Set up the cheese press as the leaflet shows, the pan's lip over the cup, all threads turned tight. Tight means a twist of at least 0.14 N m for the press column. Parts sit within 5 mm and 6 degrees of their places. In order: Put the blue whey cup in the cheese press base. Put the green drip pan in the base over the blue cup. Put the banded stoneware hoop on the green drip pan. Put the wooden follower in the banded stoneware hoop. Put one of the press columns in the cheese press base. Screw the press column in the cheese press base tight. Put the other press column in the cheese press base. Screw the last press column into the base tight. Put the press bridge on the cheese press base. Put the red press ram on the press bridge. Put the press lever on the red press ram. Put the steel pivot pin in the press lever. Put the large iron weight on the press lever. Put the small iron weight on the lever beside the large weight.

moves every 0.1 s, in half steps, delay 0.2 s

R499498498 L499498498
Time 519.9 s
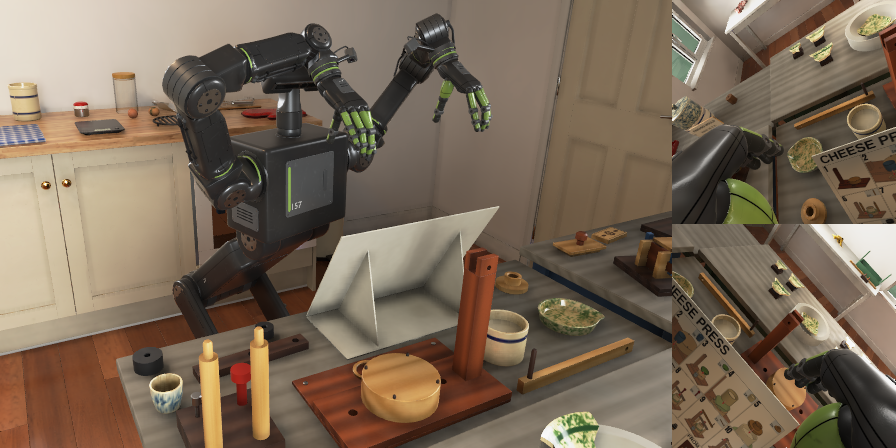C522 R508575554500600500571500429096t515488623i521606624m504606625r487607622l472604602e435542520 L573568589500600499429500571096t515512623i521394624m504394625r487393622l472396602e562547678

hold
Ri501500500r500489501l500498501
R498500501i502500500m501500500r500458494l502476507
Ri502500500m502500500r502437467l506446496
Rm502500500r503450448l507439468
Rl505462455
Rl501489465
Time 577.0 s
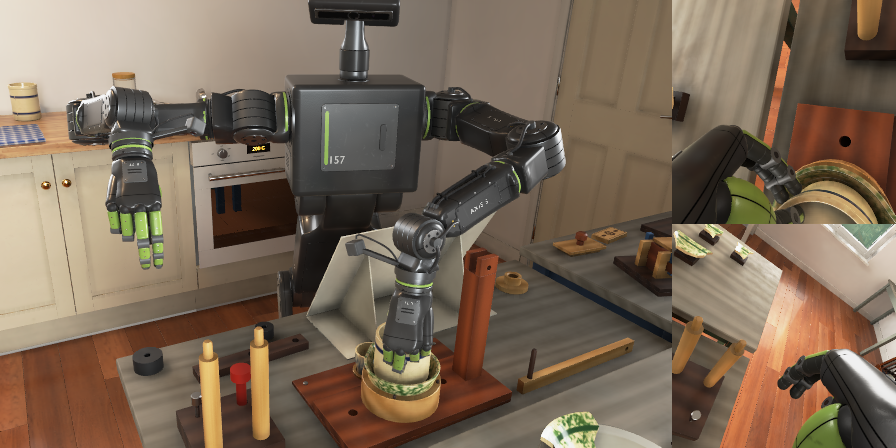C522 R428594460500600500529500404072t515503625i524590626m506590625r490540566l479539560e379563544 L528642458515589542527455585007t516467624i524444625m508445624r490457556l478459551e588562500

Lt499526500i501473501m500474501r500502506l500502505
Lt499521500i499476500m499476500r500501505l500501504
Lt499512500m497486500r500501503
Lr500502504l501500502
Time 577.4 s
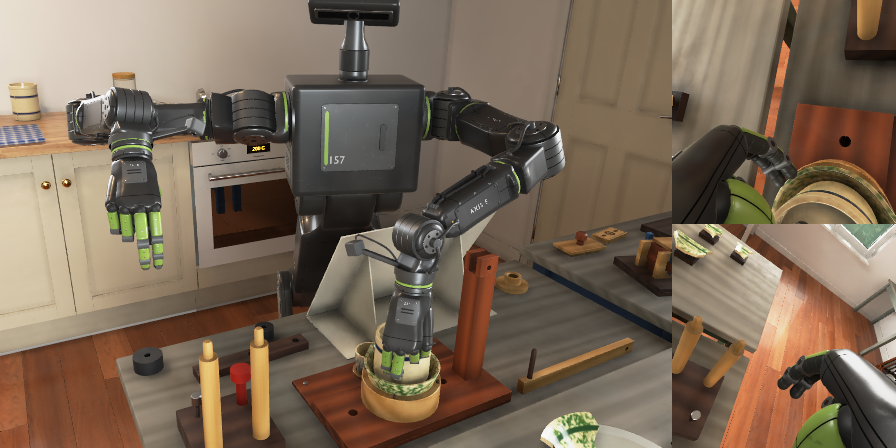C522 R428594460500600500529500404072t515503625i524590626m506590625r490540566l479539560e379563544 L528642458516589543527455585048t516486625i526422626m509423626r490459560l478461554e588562500

hold
Ll500500502
Lr500500502l500500502
hold
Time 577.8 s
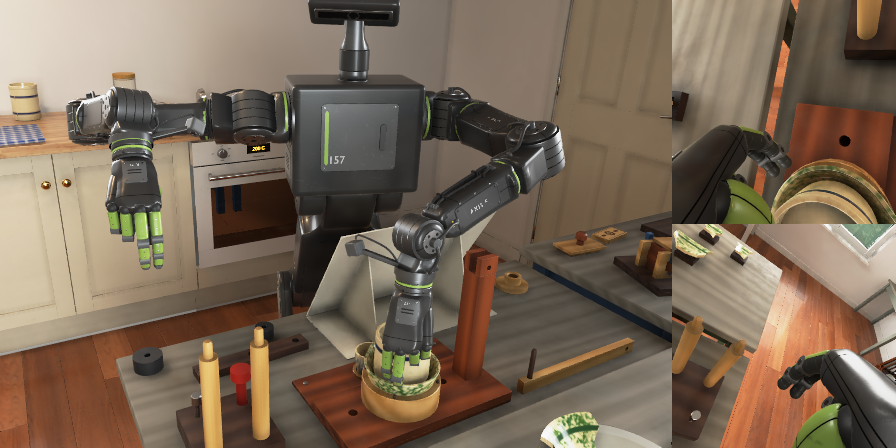C522 R428594460500600500529500404072t515503625i524590626m506590625r490540566l479539560e379563544 L528642458516589543527455585064t515493625i524414625m506414626r490461565l478461558e588562500

Lr500499501l500500502
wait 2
L502496501
L502492501
L501476502
L501458504
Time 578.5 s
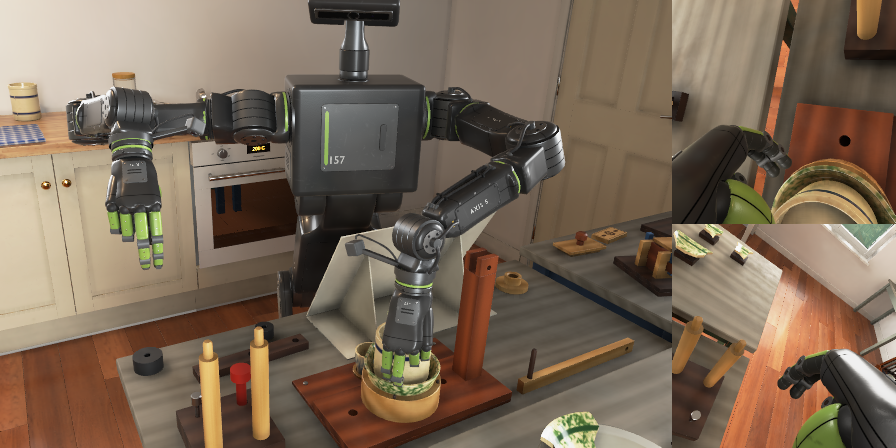C522 R428594460500600500529500404072t515503625i524590626m506590625r490540566l479539560e379563544 L528642458516589543527455585064t515493625i524414625m506414626r490460566l478461559e588562500

L501434504498506501500
L503412503496512501500
L501394504495520504500e519446513
L501382504494526506500e520440517
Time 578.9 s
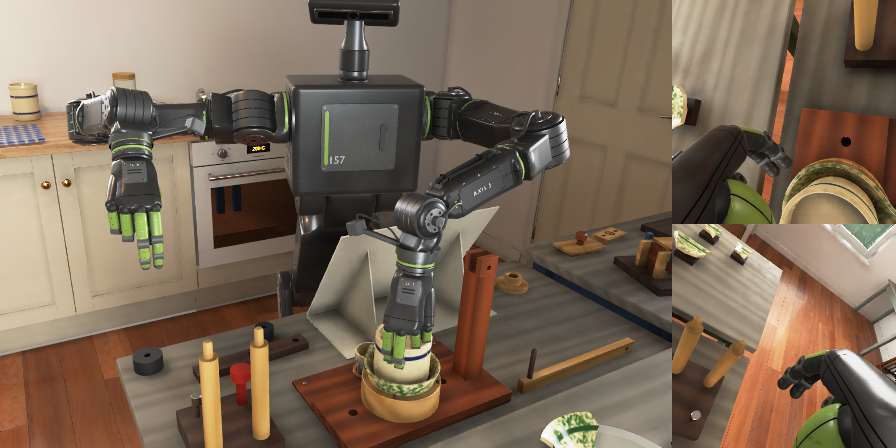C522 R428594460500600500529500404072t515503625i524590626m506590625r490540566l479539560e379563544 L528631458517590541529456585064t515493625i524414625m506414626r490460566l478461559e589558501

L502376506492528507500
L502376506492530507500
L502376506492530507500
L501376504492530507500e507456517
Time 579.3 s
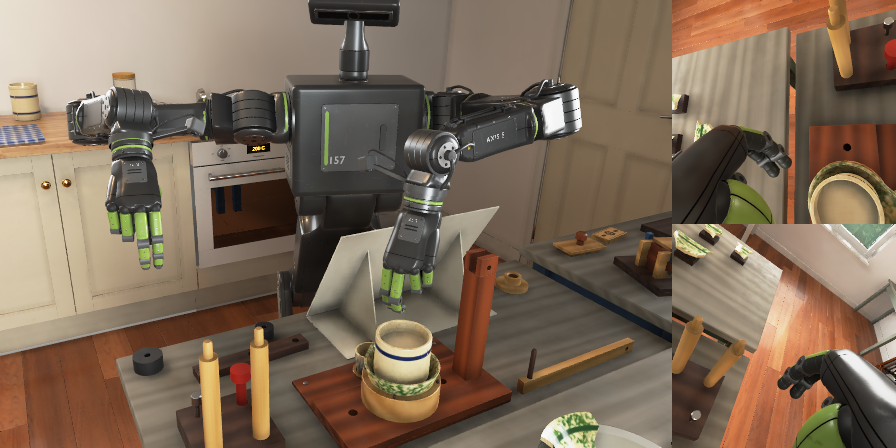C522 R428594460500600500529500404072t515503625i524590626m506590625r490540566l479539560e379564544 L528602459520593531550463578064t515493625i524414625m506414626r490460566l478461559e595543505

L503374503492532507500e501454516
L504376505492532507500e498460515
L507388510492530509500e500468515
L513400515492530509500
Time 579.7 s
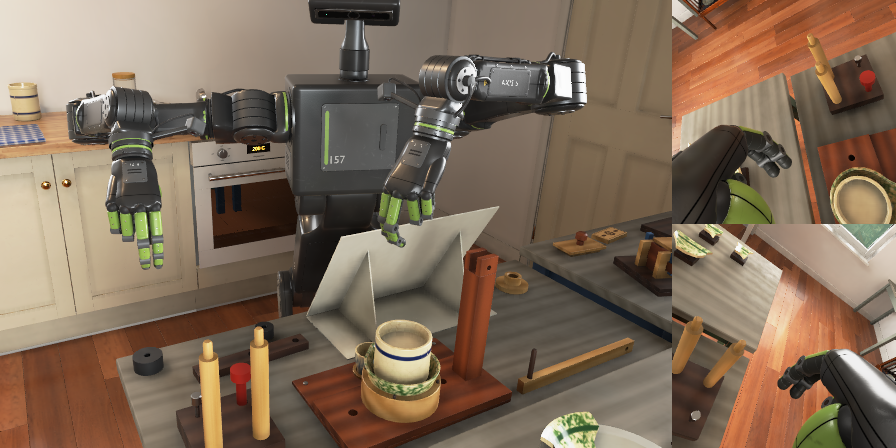C522 R428594460500600500529500404072t515503625i524590626m506590625r490540566l479539560e379563544 L528578459521595521567470568064t515493625i524414625m506414626r490460566l478461559e596536508

L531436526492530509500
L548476540492530509500
L566518553495530510500
L580546563497530509500e596552546
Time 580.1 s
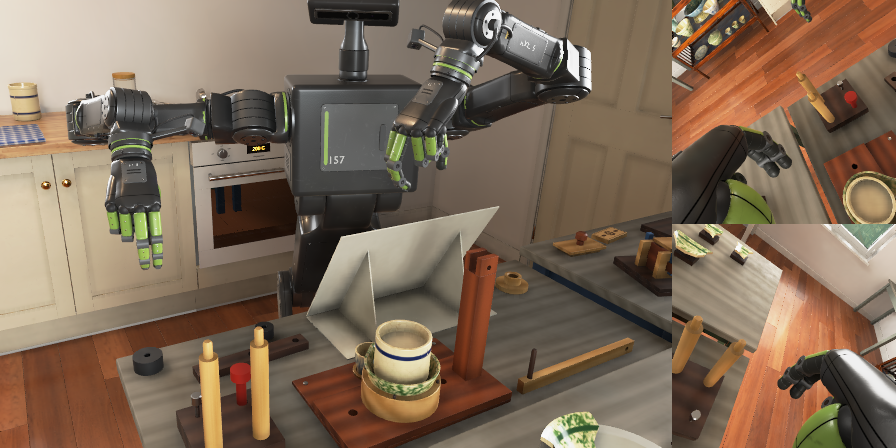C522 R427594460500600500529500404072t515503625i524590626m506590625r490540566l479539560e379563544 L532561462519598510583479552064t515493625i524414625m506414626r490460566l478461559e599531512

L586560568499530511500e595558557
L584564570499530511500
L582564569499530511500
L582564569499530511500
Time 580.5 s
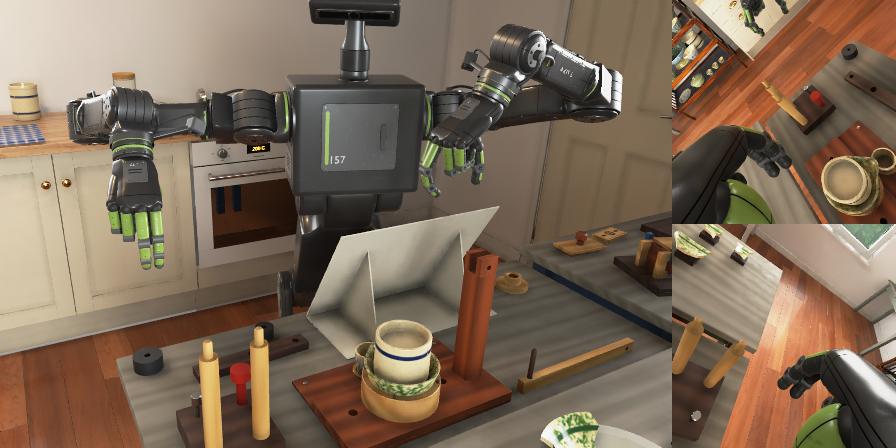C522 R428594460500600500530500404072t515503625i524590626m506590625r490540566l479539560e379563544 L549571476513599504594487532064t515493625i524414625m506414626r490460566l478461559e619541523

L584564568499530511500
L586564568499530511500e551546591
L585564566500526508500e541532594
L583564567500520506500
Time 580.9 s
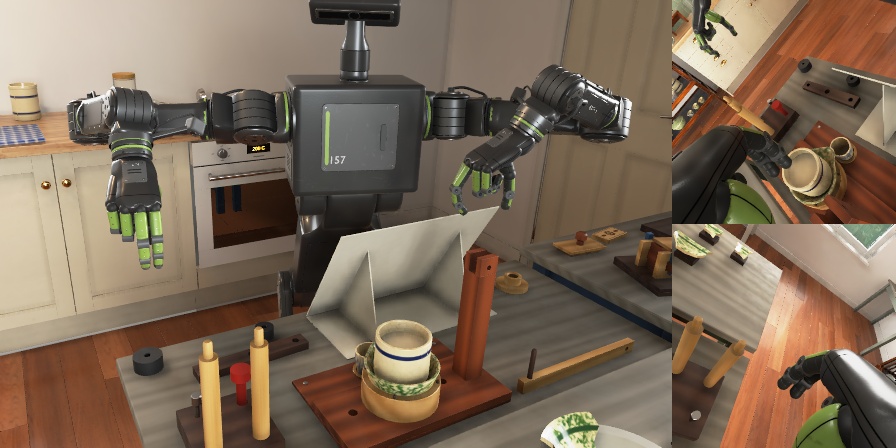C522 R428594460500600500529500404072t515503625i524590626m506590625r490540566l479539560e379564544 L567586490505600500599495509064t515493625i524414625m506414626r490460566l478461559e636556540

L580564570499512504500
L578562570500506500500
L569562575
L560562580
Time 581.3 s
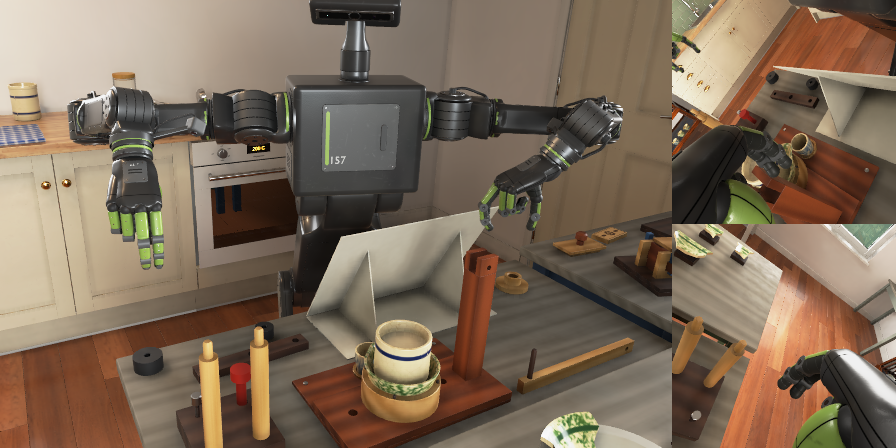C522 R428594460500600500529500404072t515503625i524590626m506590625r490540566l479539560e379564544 L585600505500600499600500497064t515493625i524414625m506414626r490460566l478461559e643562563

L550562589
L542560596
L536560598
L536562598
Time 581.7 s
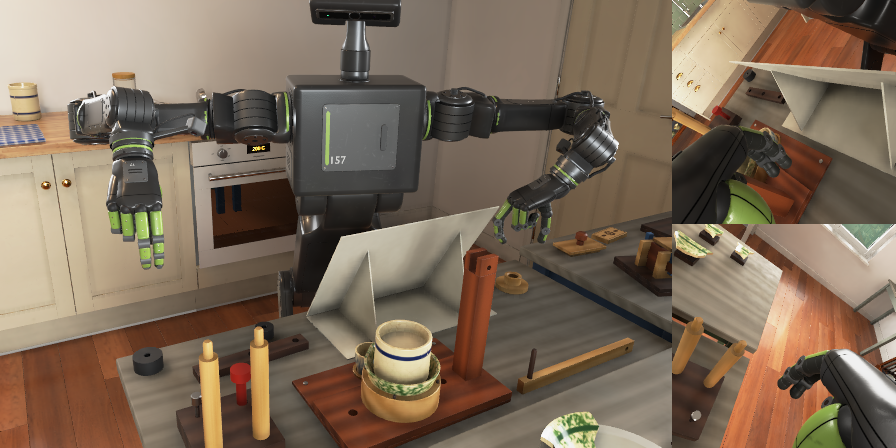C522 R428593460500600500529500404072t515503625i524590626m506590625r490540566l479539560e379564544 L597615524500600499600500496064t515493625i524414625m506414626r490460566l478461559e644563587

L536562598e467476590
L536560598e463478578
L536560596e463478570
L538562597e464480559
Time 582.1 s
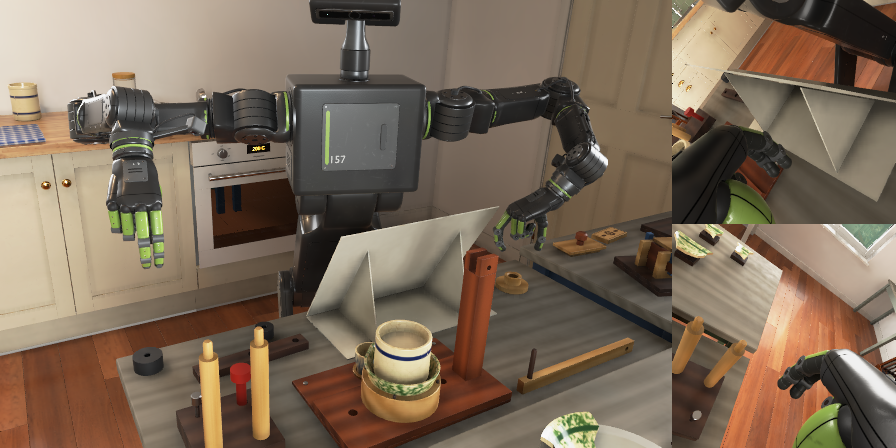C522 R428593460500600500530500404072t515503625i524590626m506590625r490540566l479539560e379563544 L605629546500600499600500496064t515493625i524414625m506414626r490460566l478461559e638557609

L538562595
L536562596
L538562595
L537560593
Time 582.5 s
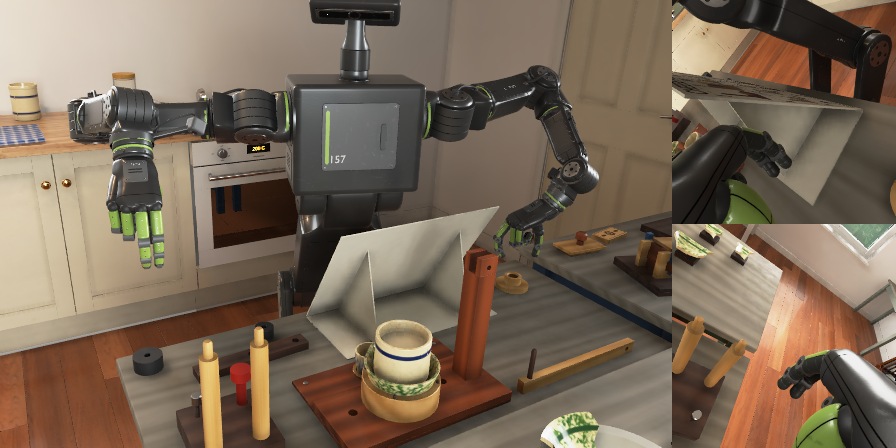C522 R428593460500600500529500404072t515503625i524590626m506590625r490540566l479539560e379563544 L613643567500600499600500496064t515493625i524414625m506414626r490460566l478461559e630553622

L531556582
L524552566e495514510
L517540541e499518504
L510526520
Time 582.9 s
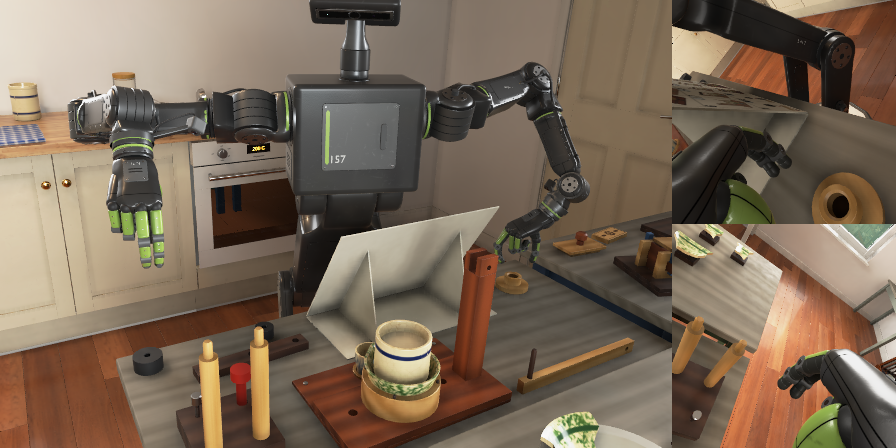C522 R428593460500600500529500404072t515503625i524590626m506590625r490540566l479539560e379563544 L620658589500600499600500496064t515493625i524414625m506414626r490460566l478461559e625553627

L504512505
hold
hold
hold
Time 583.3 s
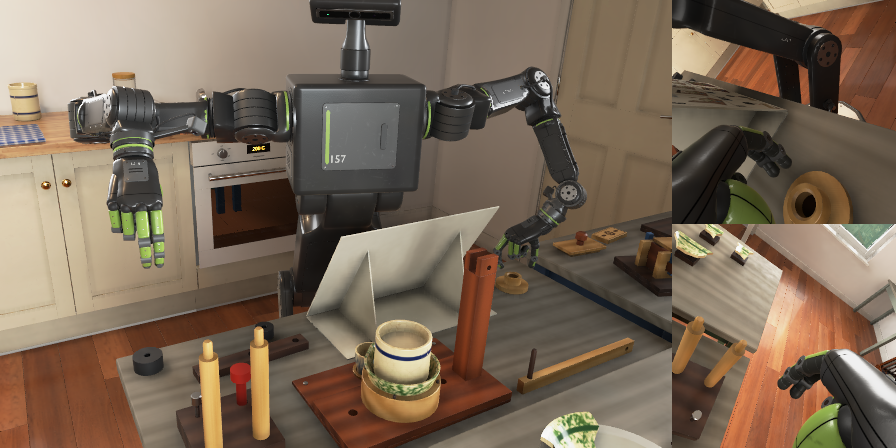C522 R428593460500600500529500404072t515503625i524590626m506590625r490540566l479539560e379563544 L622661592500600499600500496064t515493625i524414625m506414626r490460566l478461559e626555627

L500498500
L499498498
L497500497
hold
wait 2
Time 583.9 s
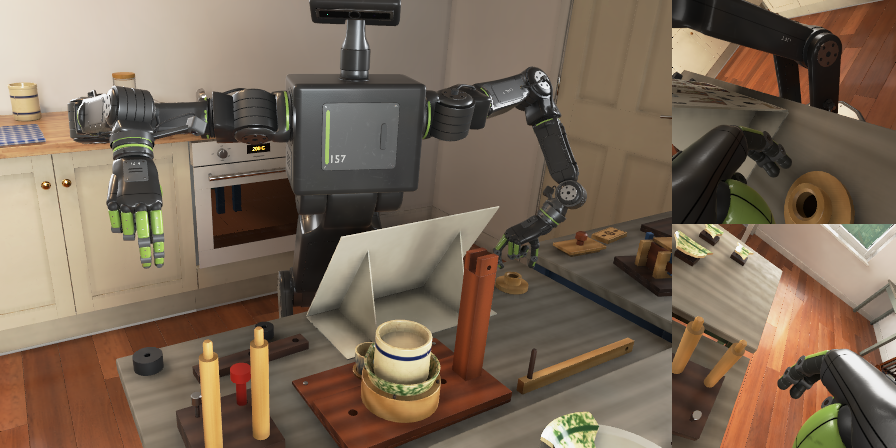C522 R428593460500600500529500404072t515503625i524590626m506590625r490540566l479539560e379563544 L621661591500600500600500496064t515493625i524414625m506414626r490460566l478461559e626555627

L500508500
L500520500
L502532499500502500500
L500538500
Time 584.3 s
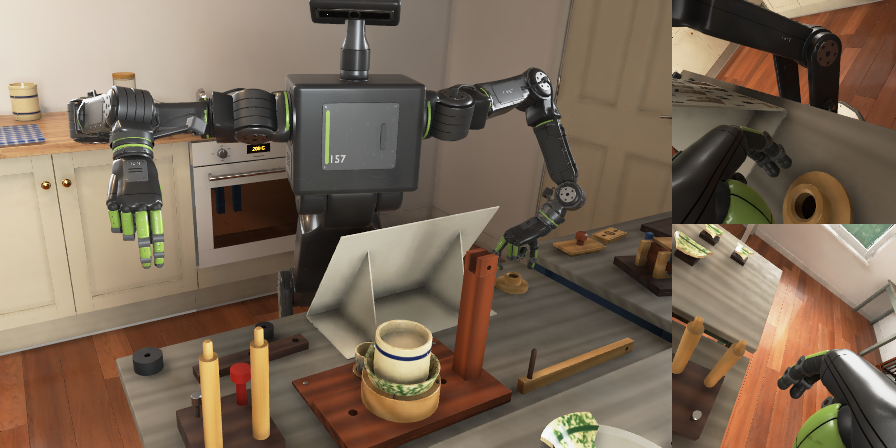C522 R428593460500600500529500404072t515503625i524590626m506590625r490540566l479539560e379563544 L621663591500600500600500496064t515493625i524414625m506414626r490460566l478461559e626555627

L500530500
L499518498
L499508498
L499502498
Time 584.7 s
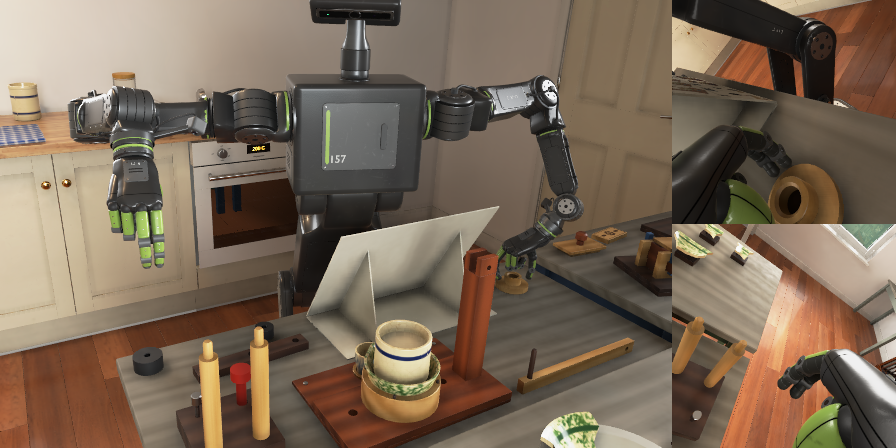C522 R428593460500600500529500404072t515503625i524590626m506590625r490540566l479539560e379563544 L621670592500600500600500495064t515493625i524414625m506414626r490460566l478461559e629559623

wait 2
Lt500496500i500506501m500505500
hold
Li500505500m500505500
Lt500497500i500505500m500505500
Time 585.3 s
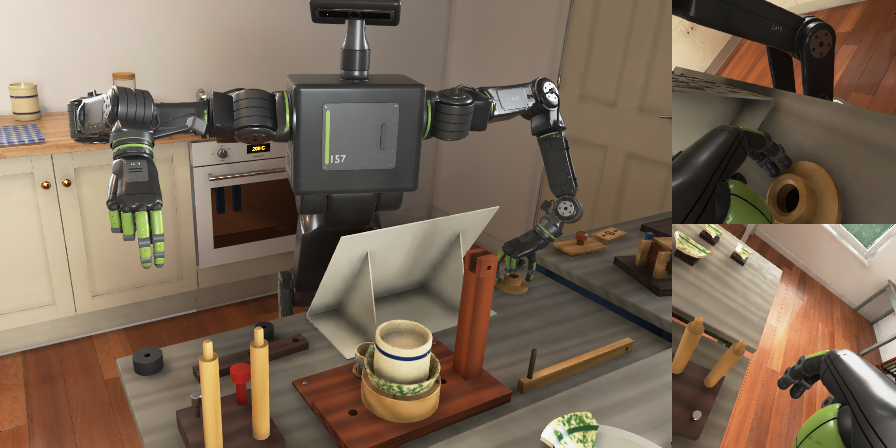C522 R428593460500600500529500404072t515503625i524590626m506590625r490540566l479539560e379563544 L621671591500600500600500495062t515492625i524415625m506415626r490460566l478461559e630560622

Lt500497500i500506500m500505500
Lt500496500i500505500m500506500
Lt500496500i500506500m500506500
Lt500496500i500507500m500506500
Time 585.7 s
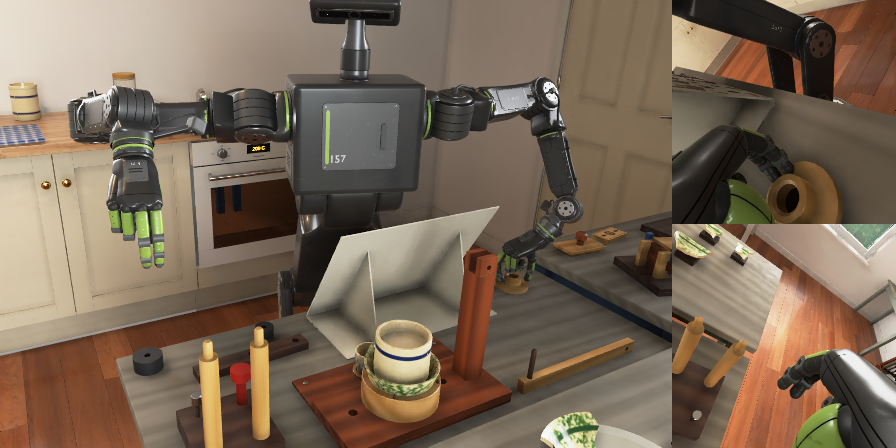C522 R428593460500600500529500404072t515503625i524590626m506590625r490540566l479539560e379563544 L621671591500600500600500495050t515488625i524423626m506422626r490460566l478461559e630560622

Lt500495500i500507500m500506500
Lt500495500i499507500m500506500
Lt500500499i499501499m500503499
Lt500491498i499505498m500503498
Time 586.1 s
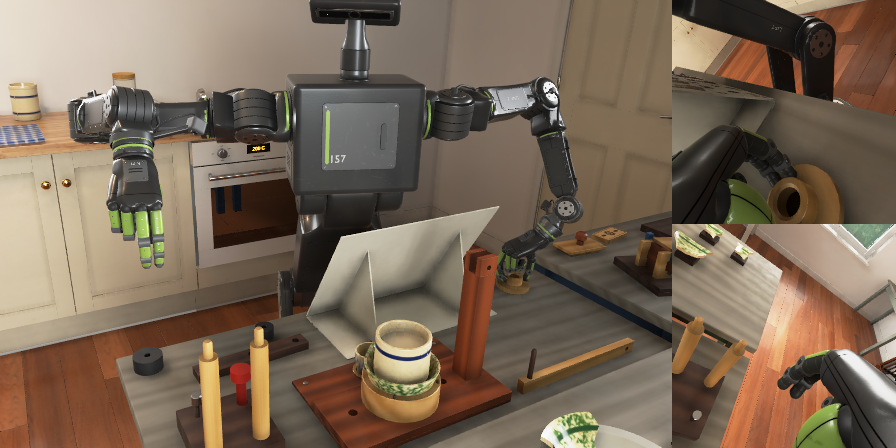C522 R428593460500600500529500404072t515503625i524590626m506590625r490540566l479539560e379563544 L621671591500600500600500495039t515484625i524430626m506429626r490460566l478461559e630560622

Lt501482497i499508498m500506498r500500497l501500498
Lt501477495i499511497m500508497
L500498500t502478496m499509497r500500497l501499497
L500490500i498512497m499510497r500500497
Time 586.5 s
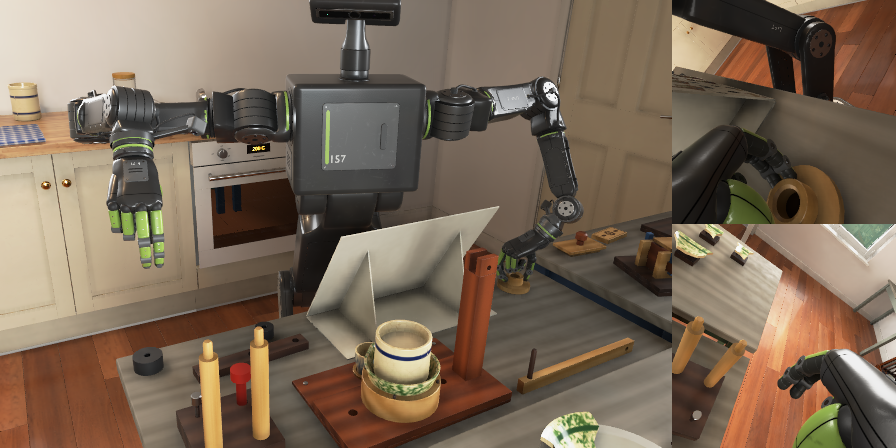C522 R428593460500600500529500404072t515503625i524590626m506590625r490540566l479539560e379563544 L621671591500600500600500495036t515483624i524431626m506431625r490460564l479461558e630560622

L499478498500498500500r500500497l500500498
L498456494500494500500r500500497l500500498
L496436487500490500500
L488422468500486500500i499512497r500499497l500499498
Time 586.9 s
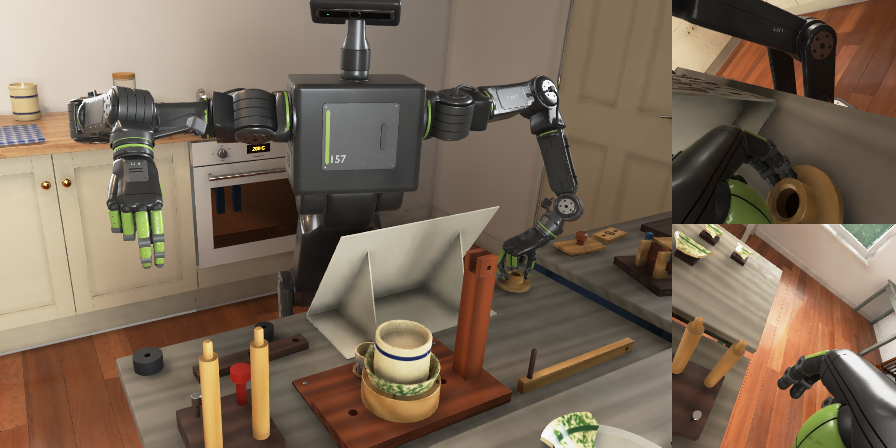C522 R428593460500600500529500404072t515503625i524590626m506590625r490540566l479539560e379563544 L621669591500600500600500495036t515483624i524432625m506431625r490460561l479460556e629559623

L480418448500482500500
L473422425501480502500
L468428409501480502500r499499498l500499498
L464430404500480500500
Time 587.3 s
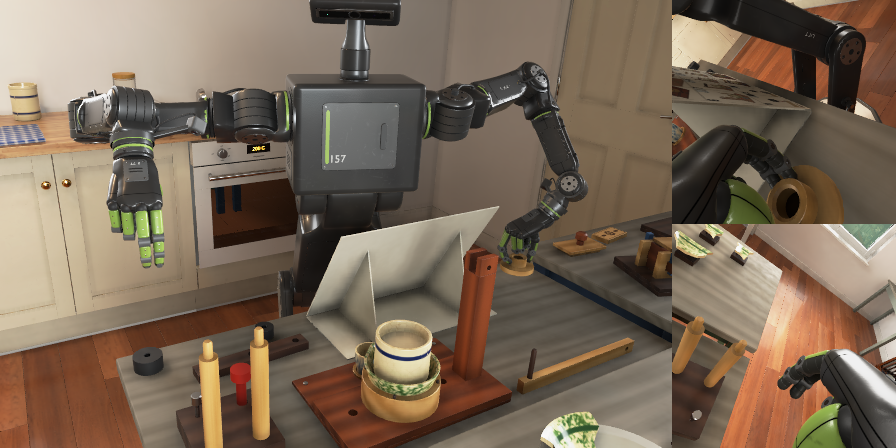C522 R428593461500600500529500404072t515503625i524590626m506590625r490540566l479539560e379563544 L619653585500600499600500506036t515483624i524432626m506431625r491459558l479459553e624551629

L464432402500480500500
L464434402501478502500r500498499l500500499e519510480
L464434404501478502500
L464432404498478501500
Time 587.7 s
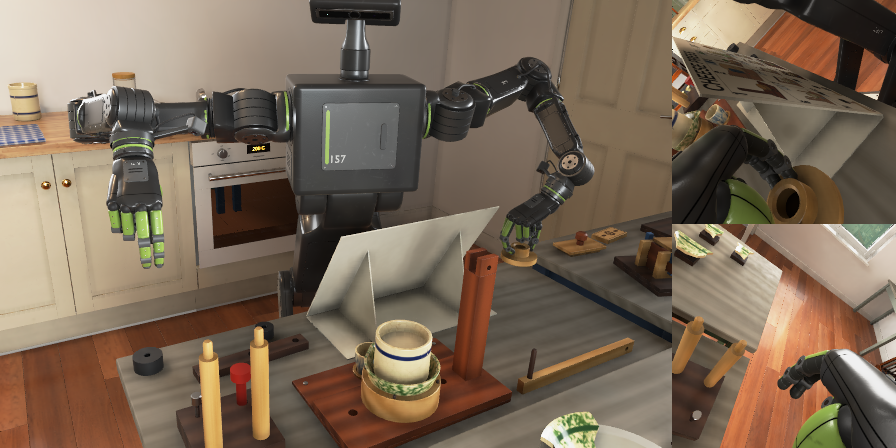C522 R428593460500600500529500404072t515503625i524590626m506590625r490540566l479539560e379563544 L612637564500600500598500521036t515483624i524432626m506431625r490458556l478458551e625549626

L464432404498478501500
L464432404500478500500
L464432404500478500500
L461432405499478502500
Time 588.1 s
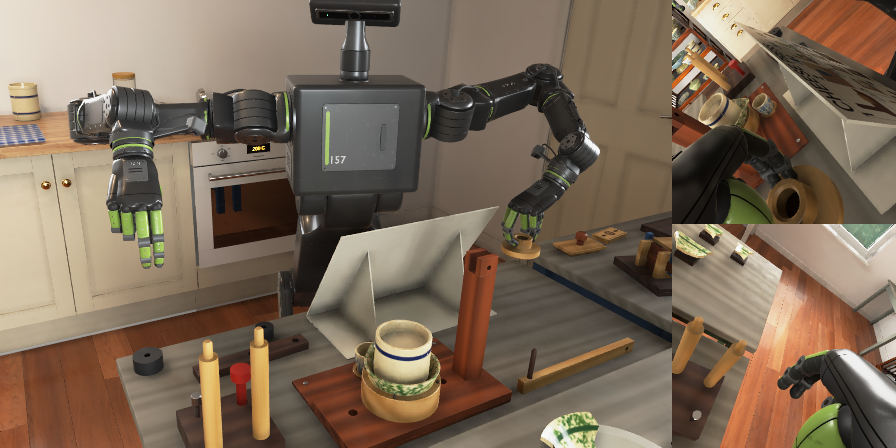C522 R428593460500600500529500404072t515503625i524590626m506590625r490540566l479539560e379564544 L604622542500600500593500537036t515483624i524432626m506431625r490457555l478458551e631551619

L456434411499478502500
L444434419500478500500
L433432426500478500500
L425432433500478500500
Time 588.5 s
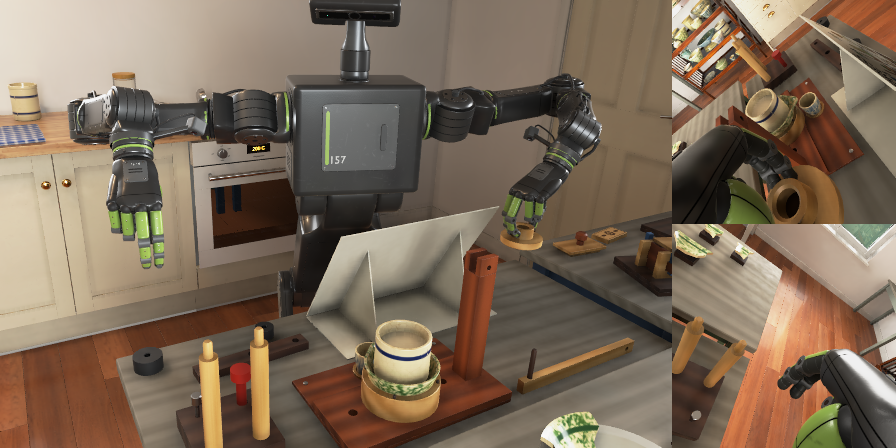C522 R428593460500600500529500404072t515503625i524590626m506590625r490540566l479539560e379564544 L595607521500600500586500551036t515483624i524432626m506431625r490457555l478458551e640556602

L421432439501478502500e513526371
L417432440499478502500e497512361
L417432440498478501500e482496353
Re500504500 L417432440500478500500e466482356
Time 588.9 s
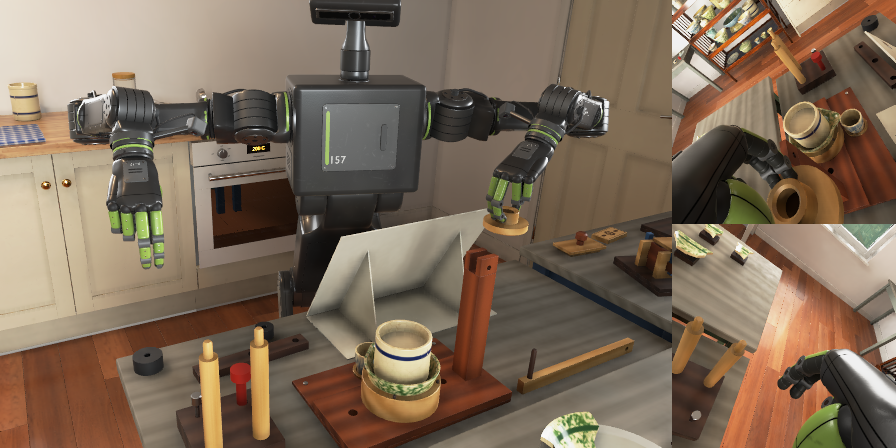C522 R428593460500600500530500404072t515503625i524590626m506590625r490540566l479539560e379563544 L577591504500600500575500566036t515483624i524432626m506431625r490457555l478458551e644563568

L417432442501480502500
L415430442501480502500
L415430442501478502500
L417430442498478501500
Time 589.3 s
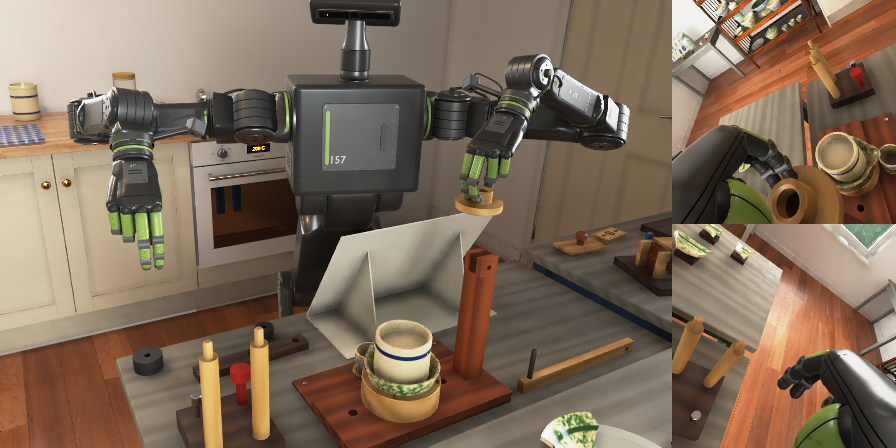C522 R428594460500600500529500404072t515503625i524590626m506590625r490540566l479539560e379563544 L558576490500600501564500577036t515483624i524432626m506431625r490457555l478458551e634557537

L420436443498480501500
L428456451498480501500
L440482460500480500500e438466454
L460524472501480502500e465492473
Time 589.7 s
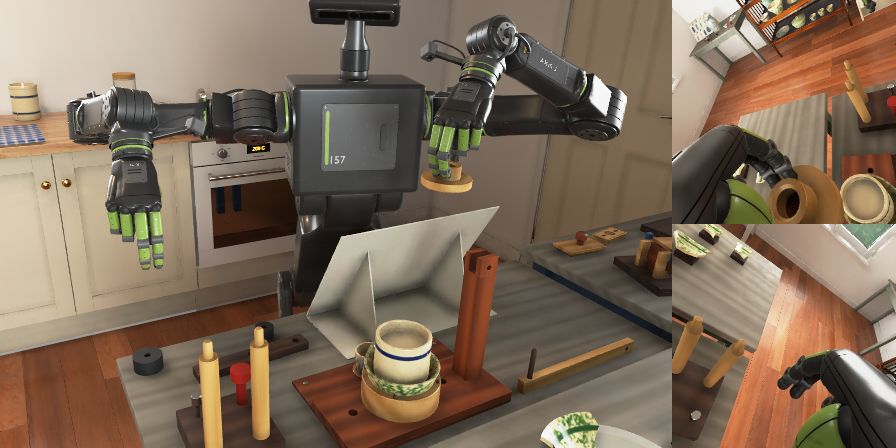C522 R428594460500600500529500404072t515503625i524590626m506590625r490540566l479539560e379563544 L542563478500600500552500585036t515483624i524432626m506431625r490457555l478458551e621548522

L479566486499478502500
L493598496498478501500
L498614501498480501500
L501622504500480500500
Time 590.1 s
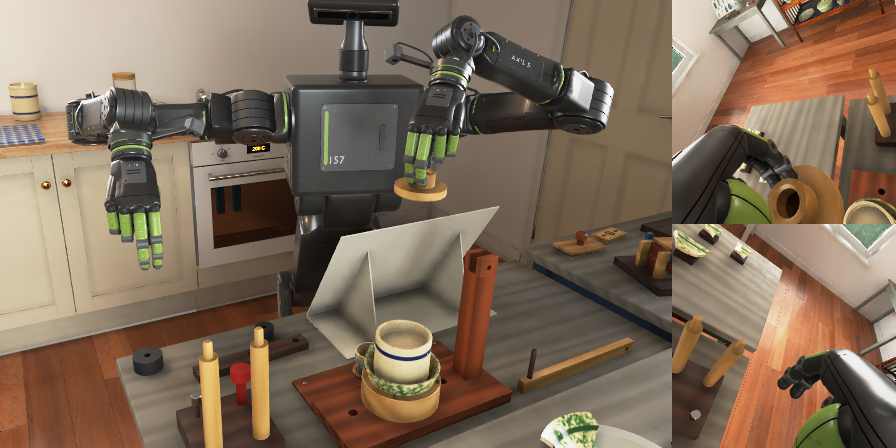C522 R428594460500600500529500404072t515503625i524590626m506590625r490540566l479539560e379563544 L532568471500600501538500593036t515483624i524432626m506431625r490457555l478458551e612546514

L501622504501480502500
L499620504501480502500e496558493
L501618504500480500500e492558494
L501610504500480500500e490558495
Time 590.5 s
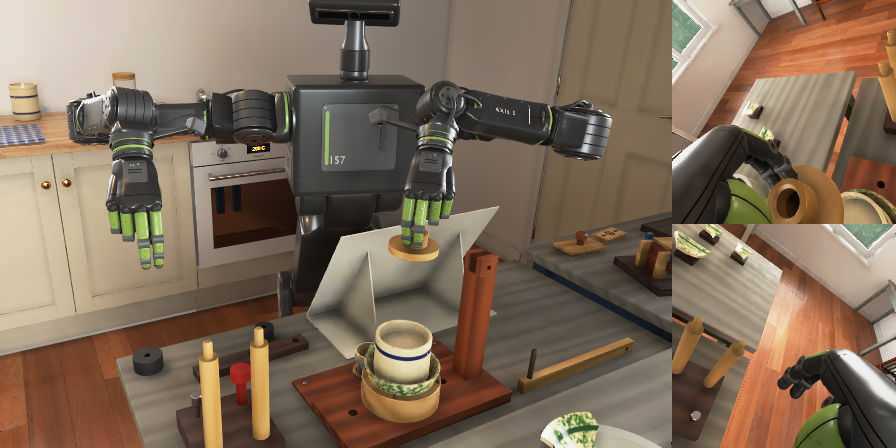C522 R428594460500600500530500404072t515503625i524590626m506590625r490540566l479539560e379563544 L532595470499600500523500597036t515483624i524432626m506431625r490457555l478458551e612559513

L501596504500482500500
L501568502498488501500
L501546502500494500500
L501518502500496500500
